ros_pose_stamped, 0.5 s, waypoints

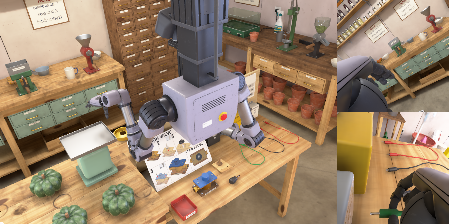R 267 -458 826, 29 -6 -96, -45 -89 -7, 0, tips 14 35 108, 22 55 109, 5 45 63, -12 43 56, -28 40 50. L 518 314 1221, 35 7 -93, -91 -22 -36, 96, tips 15 12 123, 26 -105 124, 5 -106 125, -16 -106 122, -40 -102 103. Base. Camera -861 670 2066, 72 -42 -55, -54 -84 -8
right_pose: {position: {x: 0.2673, y: -0.4576, z: 0.8263}, orientation: {x: -0.961, y: 0.235, z: -0.148, w: 0.003}}
right_gripper: {position: 0.0000}
right_thumb: {thumb_x: 0.0142, thumb_y: 0.0349, thumb_z: 0.1078}
right_index: {index_x: 0.0216, index_y: 0.0549, index_z: 0.1086}
right_middle: {middle_x: 0.0050, middle_y: 0.0447, middle_z: 0.0626}
right_ring: {ring_x: -0.0118, ring_y: 0.0433, ring_z: 0.0556}
right_little: {little_x: -0.0278, little_y: 0.0402, little_z: 0.0504}
left_pose: {position: {x: 0.5179, y: 0.3144, z: 1.2208}, orientation: {x: -0.772, y: 0.609, z: -0.117, w: 0.139}}
left_gripper: {position: 0.0960}
left_thumb: {thumb_x: 0.0150, thumb_y: 0.0120, thumb_z: 0.1231}
left_index: {index_x: 0.0259, index_y: -0.1054, index_z: 0.1244}
left_middle: {middle_x: 0.0050, middle_y: -0.1062, middle_z: 0.1253}
left_ring: {ring_x: -0.0161, ring_y: -0.1063, ring_z: 0.1217}
left_little: {little_x: -0.0397, little_y: -0.1020, little_z: 0.1032}
base: {forward: 0.0000, left: 0.0000, turn_left: 0.000}

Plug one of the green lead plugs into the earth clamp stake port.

right_pose: {position: {x: 0.2837, y: -0.4586, z: 0.8263}, orientation: {x: -0.961, y: 0.235, z: -0.148, w: 0.002}}
right_gripper: {position: 0.0002}
right_thumb: {thumb_x: 0.0181, thumb_y: 0.0440, thumb_z: 0.1028}
right_index: {index_x: 0.0206, index_y: 0.0454, index_z: 0.1031}
right_middle: {middle_x: 0.0050, middle_y: 0.0457, middle_z: 0.0615}
right_ring: {ring_x: -0.0118, ring_y: 0.0433, ring_z: 0.0546}
right_little: {little_x: -0.0273, little_y: 0.0394, little_z: 0.0510}
left_pose: {position: {x: 0.5178, y: 0.3145, z: 1.2207}, orientation: {x: -0.772, y: 0.609, z: -0.117, w: 0.139}}
base: {forward: 0.0000, left: -0.0002, turn_left: 0.000}
